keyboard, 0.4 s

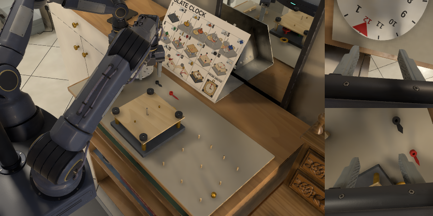R -43 809 979, 0 100 -1, 97 0 22, 64. L -168 851 1171, 0 100 -1, -62 0 -78, 64. Base. Camera 914, 1 71 70, 100 -1 0

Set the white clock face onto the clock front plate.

R> d2 f26 w80 q34 L> f2 w1
